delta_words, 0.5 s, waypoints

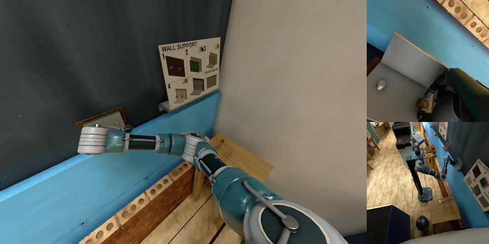R -371 388 378, -66 7 75, -4 99 -13, 15, tips 15 26 124, 15 68 125, 7 44 74, -10 40 65, -22 39 59. Base. Head -32 40. Camera 1541, 0 65 76, 100 0 0

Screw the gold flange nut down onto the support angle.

R right 0 tipaway 23 ccw 2 tipright 26 close 1t500500500i500499500m500500500r500500501l500500500 B500500500 E500500
